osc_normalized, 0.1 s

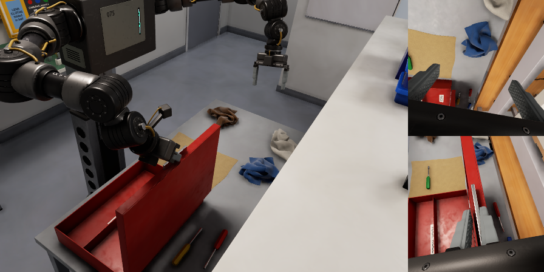R 617 -336 394, 10 67 -74, 99 1 15, 13. L 633 276 363, 17 -26 -95, 98 1 17, 110. Base. Camera 997 -842 941, -40 69 -60, 84 54 7

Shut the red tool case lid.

[-0.069, 0.000, -0.002, 0.005, -0.029, -0.002, 0.76, 0.000, 0.000, 0.000, 0.000, 0.000, 0.000, -1.00, 0.000, 0.000, 0.000]
